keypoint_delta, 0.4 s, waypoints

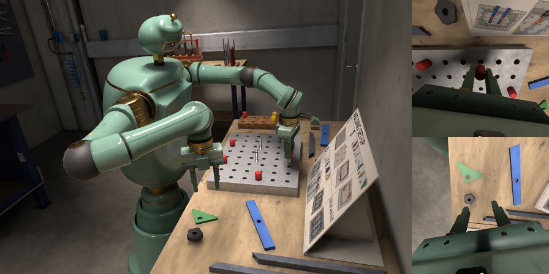R -51 505 761, 1 100 0, 100 -1 8, 50. L 246 577 1033, 0 100 2, -51 2 -86, 23. Base. Camera 674, -4 42 91, 99 10 0

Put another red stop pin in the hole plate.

R500500500 L501509500506500505496501489 B500500500
